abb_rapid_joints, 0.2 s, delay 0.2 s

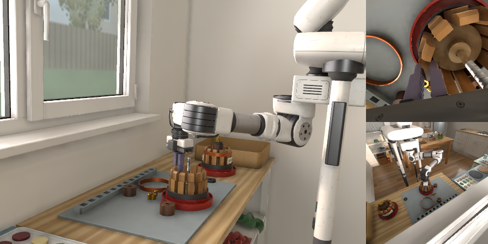R joints -57 97 90 123 84 86 54, 645 -33 125, 0 0 -100, -87 50 0, 11. Torso joints 665. Base. Camera 147 1206 494, 36 -92 -14, -93 -37 5
MoveAbsJ [-56.8,97.0,90.2,122.7,84.2,86.0,54.1], vmax, fine, tool0;
g_MoveTo 10.8;
Set_torso [665.4];
Set_base [0.0,0.0,0.0];

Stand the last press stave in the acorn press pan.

g_MoveTo 27.8;
